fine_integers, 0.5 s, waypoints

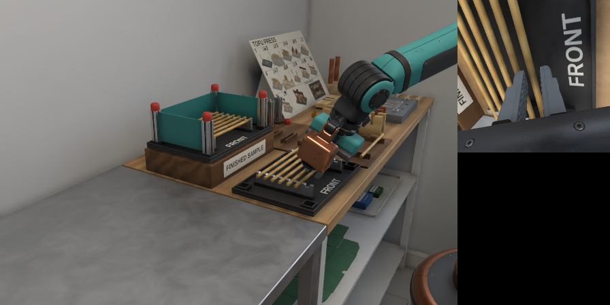R 389 525 46, 41 8 -91, -89 -18 -42, 17. Base. Camera -117 1295 439, 67 -65 -36, -70 -71 -1
38897,52525,4640,-21509,17622,-3912,1658,0,0,0

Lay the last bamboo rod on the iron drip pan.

39030,49444,7284,-21887,17776,-3523,1958,0,-2,1
